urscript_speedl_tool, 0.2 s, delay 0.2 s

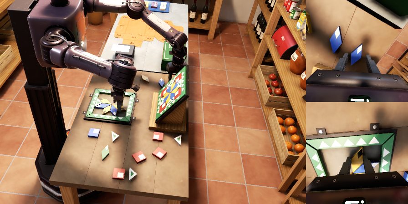R -99 1047 1098, 1 100 0, -8 0 -100, 33. L 206 1028 1327, 0 100 0, 96 0 27, 50. Base. Camera 1073, 5 67 74, 100 -7 0

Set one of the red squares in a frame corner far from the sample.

speedl(in_tool([0.001, -0.001, -0.032, 0.00, 0.00, 0.00]), a=5) # right
rq_move(144) # right
speedl(in_tool([0.000, 0.000, 0.000, 0.00, 0.00, 0.00]), a=5) # left
rq_move(139) # left
set_base([0.000, 0.000, 0.00])
